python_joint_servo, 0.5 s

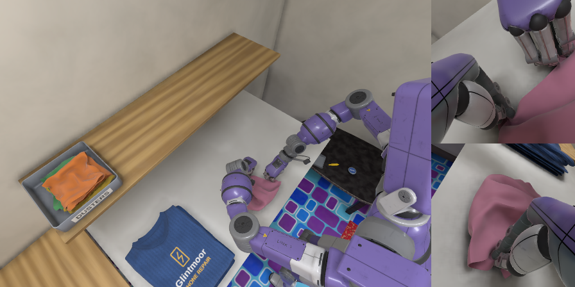R joints 104 50 -122 107 92 -20 -28, 398 -110 796, -4 1 -100, 26 97 0, 0, tips 14 43 124, 21 49 125, 3 49 125, -13 47 121. L joints 88 15 -92 65 102 -44 -50, 506 -62 794, -3 -2 -100, -7 100 -2, 0, tips 13 -53 120, 21 -47 124, 2 -49 124, -13 -47 121. Torso joints 452. Base. Camera 303 436 1826, 36 -42 -83, -76 -65 0
right.servo_j([1.813, 0.864, -2.137, 1.860, 1.610, -0.341, -0.488])
right.gripper.move(0.000)
right.move_thumb(0.014, 0.043, 0.124)
right.move_index(0.021, 0.049, 0.125)
right.move_middle(0.003, 0.049, 0.125)
right.move_ring(-0.013, 0.047, 0.121)
left.servo_j([1.538, 0.270, -1.607, 1.136, 1.780, -0.766, -0.870])
left.gripper.move(0.000)
left.move_thumb(0.013, -0.053, 0.120)
left.move_index(0.021, -0.047, 0.124)
left.move_middle(0.002, -0.049, 0.124)
left.move_ring(-0.013, -0.047, 0.121)
torso.move(0.452)
base.move(0.000, 0.000, 0.000)

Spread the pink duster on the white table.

right.servo_j([1.812, 0.866, -2.137, 1.857, 1.613, -0.344, -0.494])
right.move_thumb(0.021, 0.083, 0.098)
right.move_index(0.018, 0.024, 0.111)
right.move_middle(0.006, 0.036, 0.118)
right.move_ring(-0.013, 0.048, 0.121)
left.servo_j([1.534, 0.270, -1.607, 1.130, 1.780, -0.769, -0.877])
left.move_thumb(0.021, -0.083, 0.100)
left.move_index(0.018, -0.024, 0.111)
left.move_middle(0.006, -0.037, 0.118)
